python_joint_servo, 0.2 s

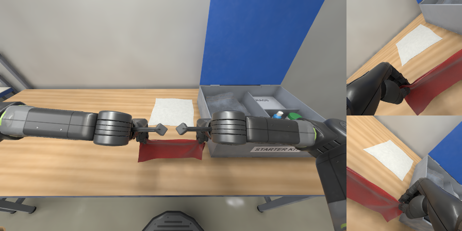R joints 85 40 -75 136 53 -101 87, 399 -108 131, 0 0 -100, 100 0 0, 0, tips 15 39 124, 22 50 126, 4 49 125, -13 47 122, -28 49 110. L joints 105 43 -95 137 58 -88 94, 396 116 134, 0 0 -100, -100 0 0, 0, tips 17 -40 123, 22 -51 126, 4 -46 125, -13 -47 122, -28 -49 109. Torso joints 234. Base. Head 0 38. Camera 126 0 527, 72 0 -69, 0 -100 0
right.servo_j([1.489, 0.704, -1.317, 2.366, 0.919, -1.771, 1.515])
right.gripper.move(0.000)
right.move_thumb(0.015, 0.039, 0.124)
right.move_index(0.022, 0.050, 0.126)
right.move_middle(0.004, 0.049, 0.125)
right.move_ring(-0.013, 0.047, 0.122)
right.move_little(-0.028, 0.049, 0.110)
left.servo_j([1.824, 0.759, -1.657, 2.388, 1.020, -1.544, 1.648])
left.gripper.move(0.000)
left.move_thumb(0.017, -0.040, 0.123)
left.move_index(0.022, -0.051, 0.126)
left.move_middle(0.004, -0.046, 0.125)
left.move_ring(-0.013, -0.047, 0.122)
left.move_little(-0.028, -0.049, 0.109)
torso.move(0.234)
base.move(0.000, 0.000, 0.000)
head.move(0.001, 0.665)

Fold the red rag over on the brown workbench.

right.servo_j([1.488, 0.701, -1.307, 2.337, 0.960, -1.764, 1.496])
right.move_thumb(0.022, 0.085, 0.093)
right.move_index(0.018, 0.022, 0.110)
right.move_middle(0.005, 0.035, 0.117)
left.servo_j([1.821, 0.756, -1.650, 2.357, 1.062, -1.535, 1.624])
left.move_thumb(0.022, -0.083, 0.095)
left.move_index(0.018, -0.022, 0.110)
left.move_middle(0.006, -0.033, 0.117)
head.move(0.003, 0.664)
